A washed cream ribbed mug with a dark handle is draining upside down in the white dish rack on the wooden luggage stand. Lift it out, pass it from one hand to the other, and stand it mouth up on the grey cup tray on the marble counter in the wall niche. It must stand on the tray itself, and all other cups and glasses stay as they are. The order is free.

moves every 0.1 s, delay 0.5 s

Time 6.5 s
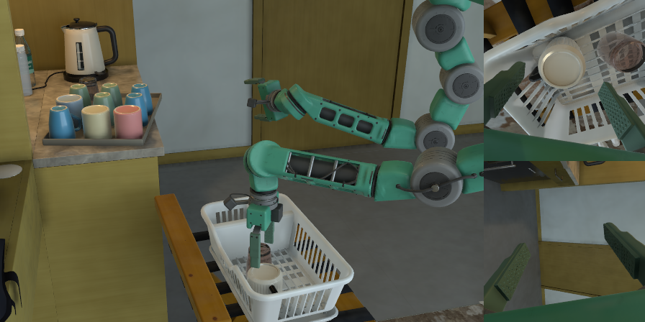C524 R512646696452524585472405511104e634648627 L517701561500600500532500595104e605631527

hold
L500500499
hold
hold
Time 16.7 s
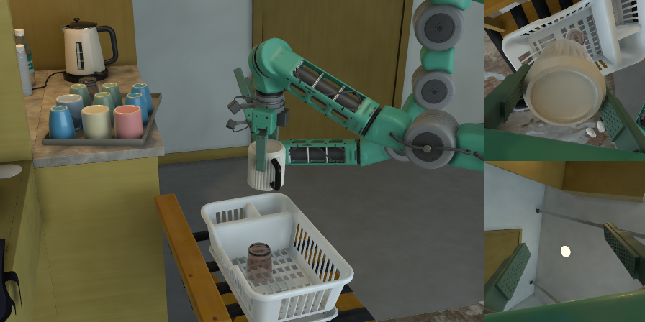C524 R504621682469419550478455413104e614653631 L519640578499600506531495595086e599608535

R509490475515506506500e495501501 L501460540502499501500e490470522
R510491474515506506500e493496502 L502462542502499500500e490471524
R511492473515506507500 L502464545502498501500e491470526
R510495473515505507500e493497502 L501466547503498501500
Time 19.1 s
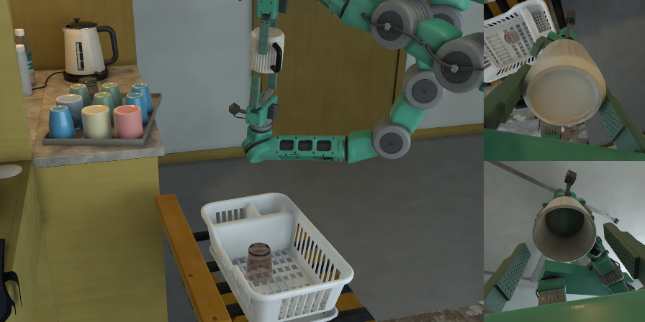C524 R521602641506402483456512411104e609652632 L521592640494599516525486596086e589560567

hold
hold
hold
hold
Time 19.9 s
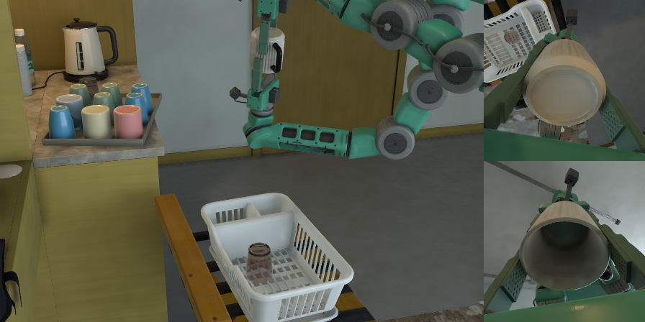C524 R521594640506402483456512411087e610652632 L521592640494598516525485596086e589561567

hold
hold
hold
hold
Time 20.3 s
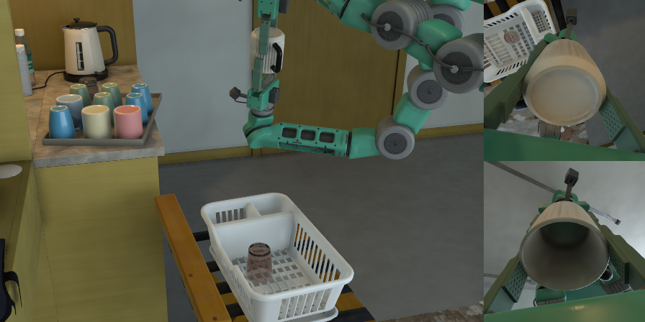C524 R521594640506402483456512411087e610652632 L521592640494598516525485596086e589561567

hold
hold
R500504501498501499500 L500491498
R500514501495501497500e503502499 L501475495e501482498
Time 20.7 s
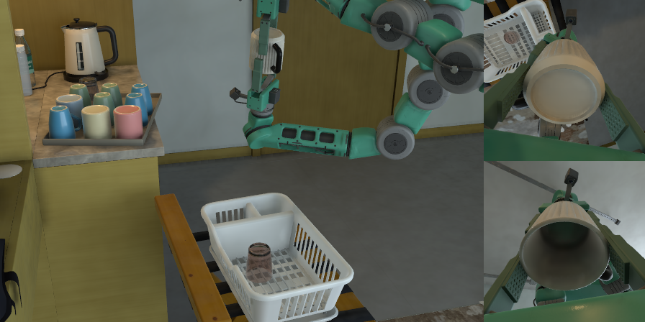C524 R521594640506402483456513411087e610652632 L521592640494598517525485596099e589561567

R494516510490501494500e505502498 L500466492e500477497
R483506525485502492500 L497473489
R473494539482503491500 L491488484499500500500
R468488545482503490500 L485499478499501500500
R466488547481503490500 L481507471498502500500
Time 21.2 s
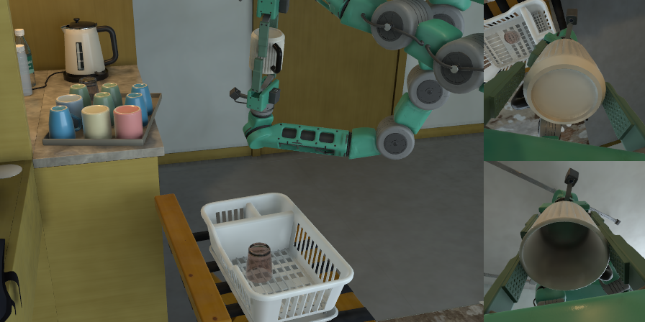C524 R521595640505401484455512411087e611652631 L521590639495598516525485596103e589558567

R466489547481503489500 L478512466497503499500
R465490547481503489500 L478515463497504499500
R466490546481502489500 L482518462497504499500
R466491545481502489500 L488523462497503499500
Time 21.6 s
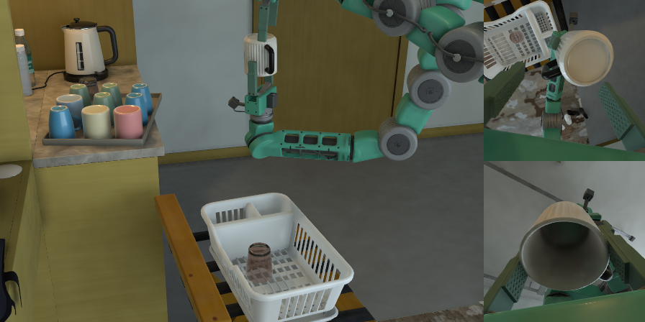C524 R514597651494400505453499412087e609652631 L519581634494599516525486596103e587554564

R466493543481502489500e492495502 L493525463497503500500e498532484
R467496541482502489500e484492504 L496528463497503500500
R468497539482502489500 L499529464497504499500
R469500537482502489500 L502529465497504499500
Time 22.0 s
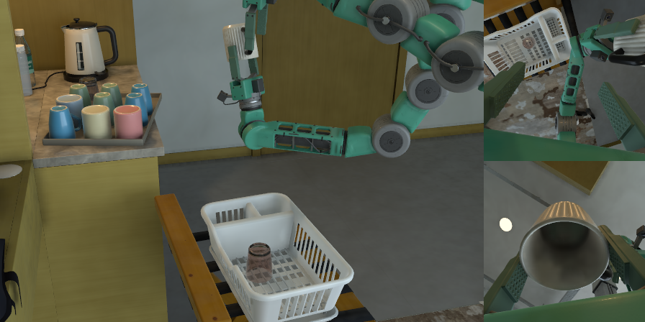C524 R500594669481406530448484416087e605650633 L511585620496599513529489595103e583559558

R470503534481502488500 L504531466496503499500
R473506530482502488500 L506532467496503499500
R474507527482502488500 L506532467497503499500
R475509525482502488500 L507532467497504499500
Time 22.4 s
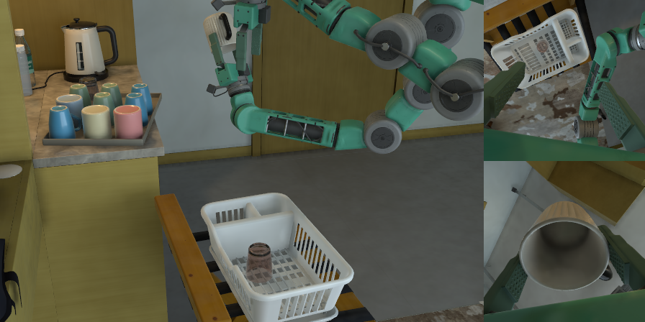C524 R487592686469421553443472423087e598647634 L508596606497599510533492594103e584571551

R476509522482501488500 L507532467497504499500
R477510520482501488500 L506529469497503499500
R478510517482501489500 L505527472497503499500
R480511514483501489500 L504521478497502499500
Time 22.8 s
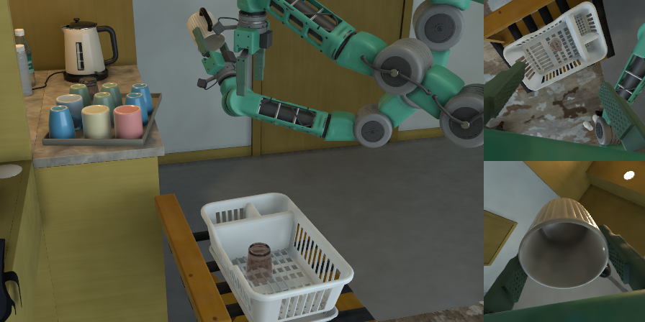C524 R474595700459446573434463435087e592643635 L511609590498600505538496592103e588582544

R482511510483500488500 L503516484498502499500
R484512507483500488500 L502509490
R485513504482500488500
R486514501482500488500
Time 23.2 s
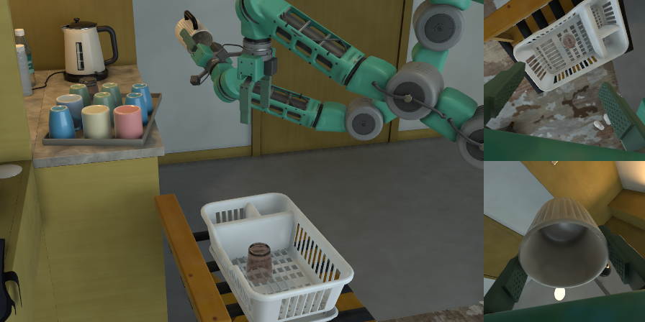C524 R466599707454470583427460445087e585637637 L513620579499600502542498591103e593592538

R488512498483500489500
R490513495483500489500 L500501501
R492514492483500489500
R494513489483499488500
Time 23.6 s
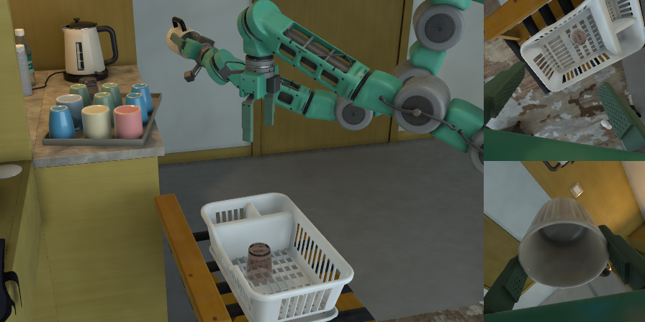C524 R458606711452502587419460456087e578630638 L515626573500600500544500590103e595595535

R495512487483499489500
R497512484482499489500
R499511481482499489500
R501510478482499489500
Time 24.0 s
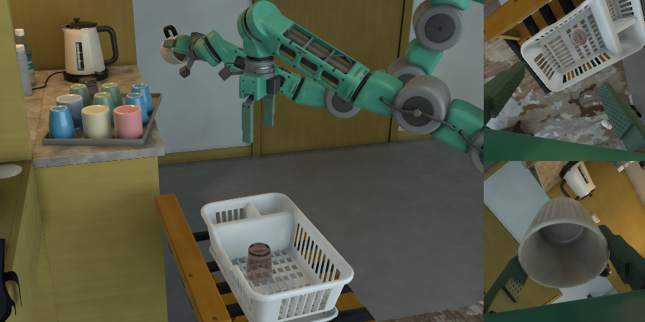C524 R455611710454528584414464465087e571621639 L514626573500600500544500590103e595595536

R503509476483499489500
R504509473483499489500
R505508471482498489500
R507507469482498489500
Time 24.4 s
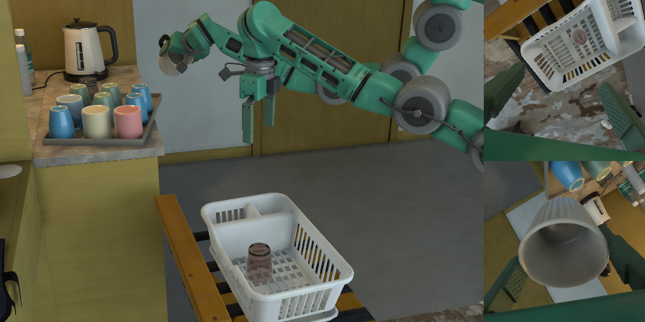C524 R453616704460555573409471472087e566612640 L514626573500600500544500590103e595595536

R508505468482498489500
R510504466483499490500
R511504464482498490500
R512504463482498490500
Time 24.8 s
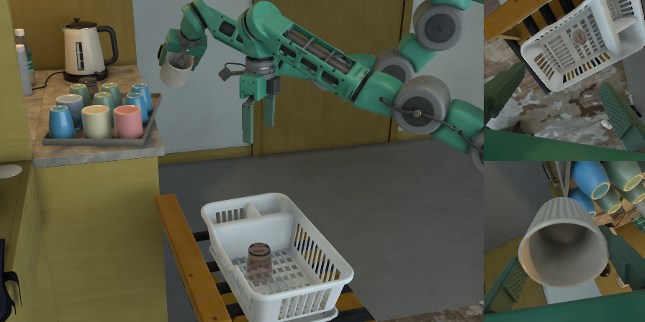C524 R455621694469577556405480476087e561603641 L514626573500600500544500590103e595595536

R513502463482498490500
R513501465483499490500
R511500472487499492500
R507500482491499495500
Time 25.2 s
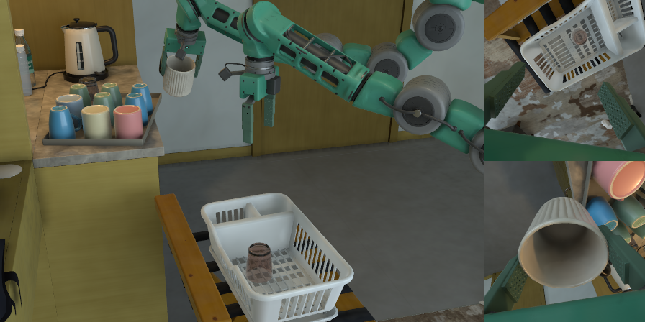C524 R458623681481592535403489478087e558594642 L514626573500600500544500590103e595595536

R503500492
hold
hold
hold
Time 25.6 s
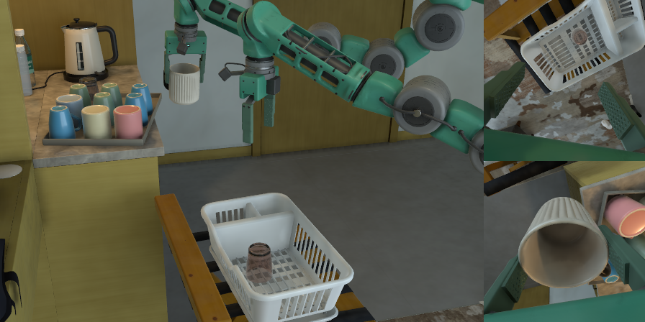C524 R464624666494599511403497477087e556587642 L514626573500600500544500590103e595595536

hold
hold
B500496501
B500490502
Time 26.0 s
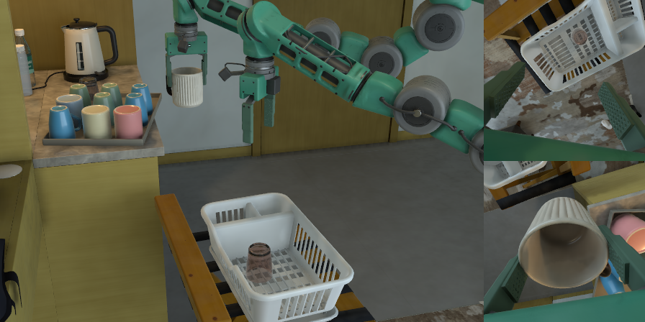C524 R465625663497600506403498476087e556587642 L514626573500600500544500590103e595595536

B499483504
B499476506
R500498501 B498468508
B498462510
B498456511
B499451512
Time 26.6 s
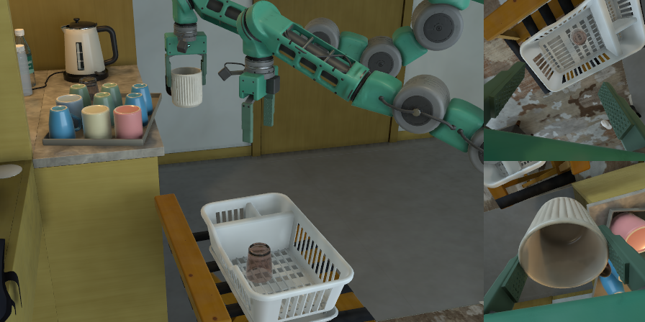C524 R464625666497600506403498475087e555587645 L514626577500600500544500590103e595595539

B498446514
B498441515
B498437516
B498433517
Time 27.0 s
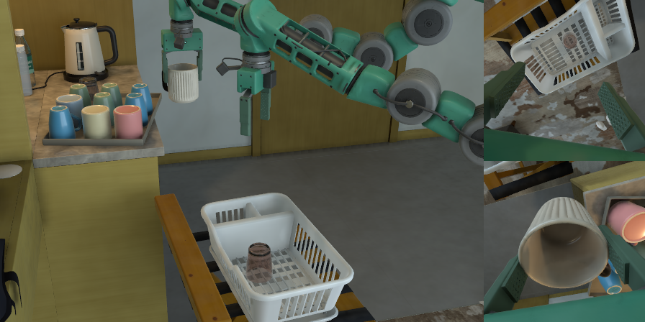C524 R460625676497600506404498473087e552587659 L512626588500600500541500591103e594595554

B498432517
B497429517
B497429518
B498428518
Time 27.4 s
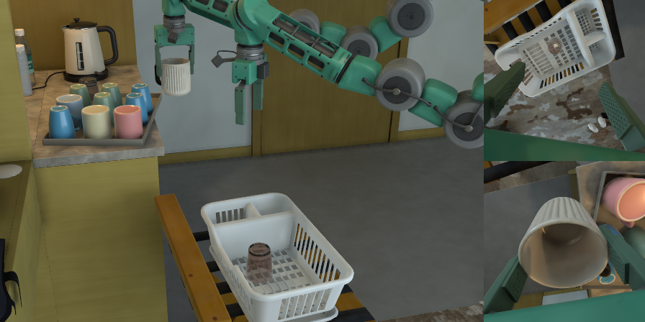C524 R452625693497600506405499469087e544587680 L508626608500600500537500593103e591595577

B498427519
B498428518
B498429518
B498432517
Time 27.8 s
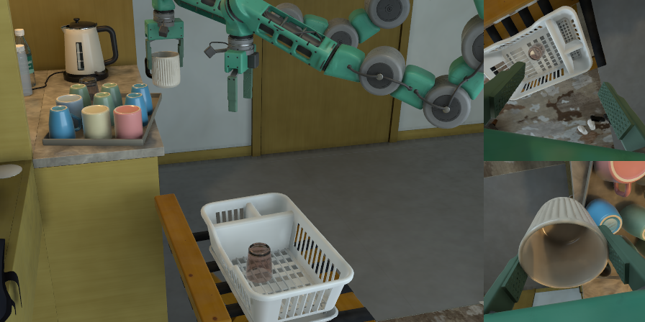C524 R442625714496600506407498464087e535587705 L502626631500600500532500595103e587595604

B497436516
B497440515
B498444514
B499448513
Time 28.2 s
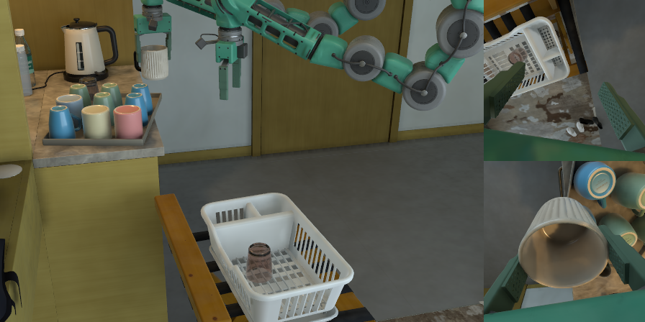C524 R429625734496600505409499459087e523587730 L495626655500600500527500596103e581595633

B498452512
B498459510
L501500499 B499466509
B499472507
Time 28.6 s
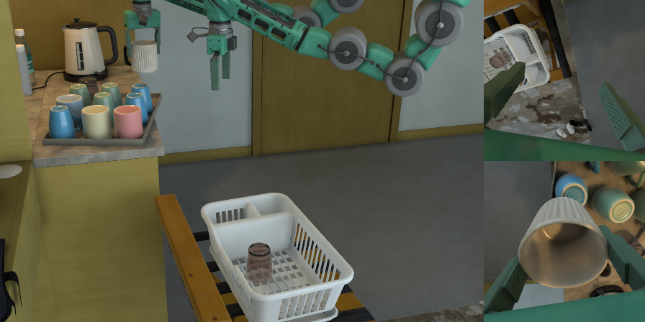C524 R419625751496600505411499455087e513587751 L488626675500600500522500597103e575595656

B499479506
B499485504
B500492502
hold
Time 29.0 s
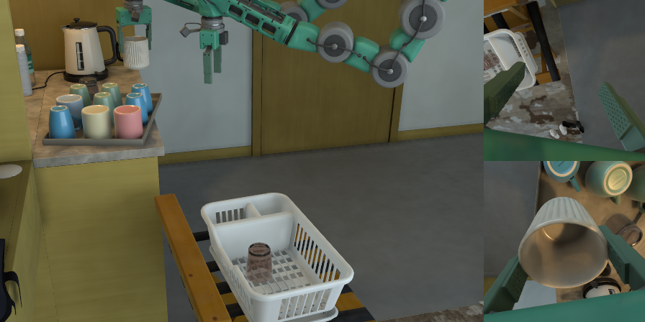C524 R410625763496600505413499451087e504587765 L481626689500600500519500598103e569595673

hold
hold
hold
hold
